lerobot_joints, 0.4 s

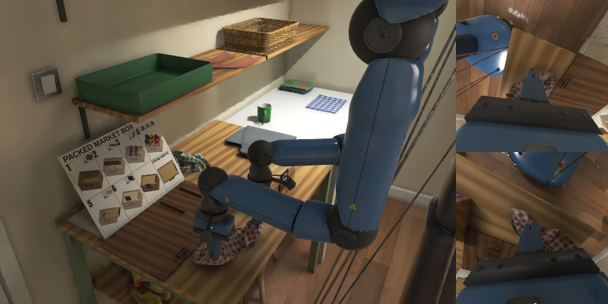R joints -41 2 91 0 -93 5, 359 30 118, 0 1 -100, -59 80 0, 1. L joints -1 -7 101 0 -94 -80, 395 212 119, 1 0 -100, 99 16 1, 2. Torso joints 837. Base. Camera 6 806 815, 44 -75 -48, -86 -51 0
{"right_j1.pos": -41.1, "right_j2.pos": 2.2, "right_j3.pos": 91.1, "right_j4.pos": 0.2, "right_j5.pos": -93.0, "right_j6.pos": 4.7, "right_grip.pos": 2, "left_j1.pos": -0.6, "left_j2.pos": -6.7, "left_j3.pos": 100.9, "left_j4.pos": 0.0, "left_j5.pos": -93.8, "left_j6.pos": -80.0, "left_grip.pos": 2, "t1.pos": 836.7, "forward.pos": 0.0, "left.pos": 0.0, "turn_left.pos": 0.0}

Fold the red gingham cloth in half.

{"right_j1.pos": -39.9, "right_j2.pos": 1.5, "right_j3.pos": 94.4, "right_j4.pos": 0.3, "right_j5.pos": -96.0, "right_j6.pos": -5.4, "right_grip.pos": 0, "left_j1.pos": -0.6, "left_j2.pos": -7.9, "left_j3.pos": 104.4, "left_j4.pos": 0.2, "left_j5.pos": -96.3, "left_j6.pos": -81.6, "left_grip.pos": 0, "t1.pos": 836.7, "forward.pos": -0.1, "left.pos": 0.1, "turn_left.pos": 0.0}
